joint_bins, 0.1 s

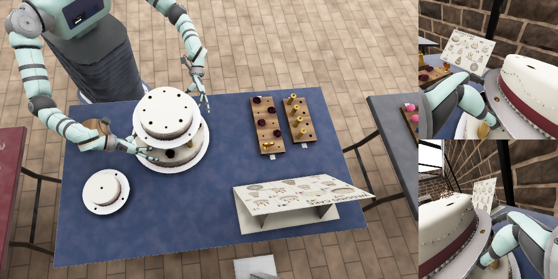R joints 56 43 -10 69 101 -61 46, 712 -223 177, 8 86 -50, 99 -10 -1, 81, tips 10 -1 104, 17 79 105, 3 128 86. L joints 70 29 -32 66 83 -46 61, 720 8 176, 1 -87 -50, -100 -2 2, 81, tips 10 5 104, 17 -85 105, 4 -129 86. Torso joints 152. Base. Camera 1120 -396 1117, -23 33 -92, 75 66 5

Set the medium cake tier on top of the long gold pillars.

128 127 128 126 128 128 125 255 128 128 128 128 128 128 128 128 128 127 128 128 127 128 129 126 255 128 128 128 128 128 128 128 128 128 128 128 128 128
